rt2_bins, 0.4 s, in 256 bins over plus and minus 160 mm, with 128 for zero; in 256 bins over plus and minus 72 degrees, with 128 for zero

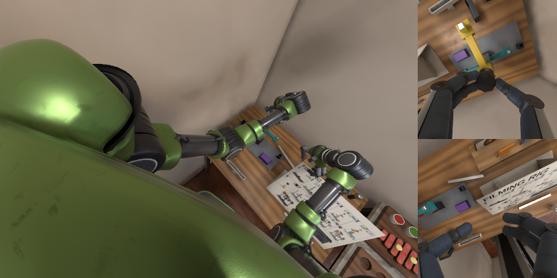R 524 -220 320, 5 -6 -100, -58 -81 2, 46, tips 0 -32 129, 12 31 131, -12 31 131. L 675 24 308, 0 0 -100, 72 70 0, 25, tips 0 21 145, 12 -22 146, -12 -22 146. Base. Camera 85 35 1029, 35 26 -90, 58 -81 0

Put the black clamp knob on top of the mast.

0 128 128 128 128 128 128 162 128 128 128 128 128 128 128 128 128 128 128 127 128 128 128 234 128 128 128 128 128 128 128 128 128 128 128 128
